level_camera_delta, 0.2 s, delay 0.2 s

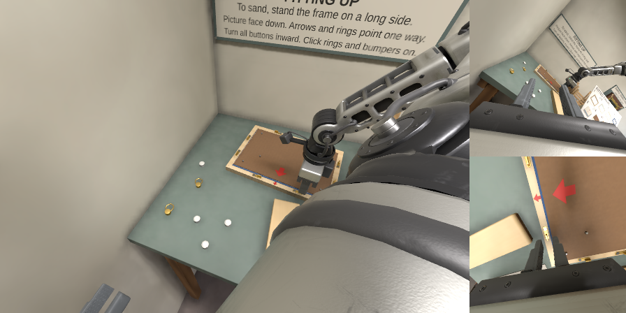R 195 486 355, 0 100 0, 45 0 89, 20. L -191 388 71, 37 0 93, 78 -55 -31, 49. Base. Head -47 46. Camera 539, 0 72 70, 100 0 0

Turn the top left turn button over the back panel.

R500520501500498500480 L500500500 B500500500
